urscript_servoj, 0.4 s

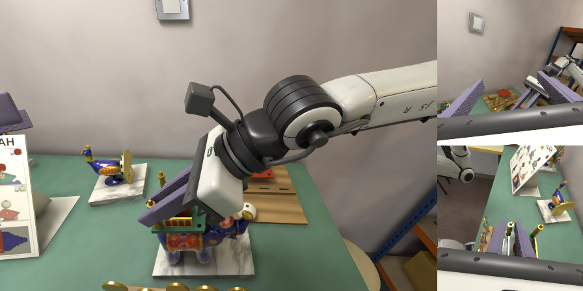R joints 120 44 -104 131 -82 36 19, 367 34 208, 22 71 -67, 95 -30 -1, 22. L joints 36 34 21 139 -84 81 26, 379 143 380, 51 -86 -7, -78 -49 38, 128. Torso joints 215. Base. Camera 156 -22 463, 80 -21 -56, -25 -97 0
servoj([2.0981, 0.7687, -1.8070, 2.2927, -1.4320, 0.6203, 0.3241]) # right
rq_move(211) # right
servoj([0.6240, 0.5898, 0.3639, 2.4192, -1.4649, 1.4168, 0.4484]) # left
rq_move(0) # left
set_torso([0.215])
set_base([0.000, 0.000, 0.0000])

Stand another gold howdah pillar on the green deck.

servoj([2.1266, 0.8268, -1.7363, 2.2741, -1.2924, 0.7001, 0.2199]) # right
rq_move(197) # right
servoj([0.6240, 0.5899, 0.3629, 2.4191, -1.4657, 1.4165, 0.4482]) # left
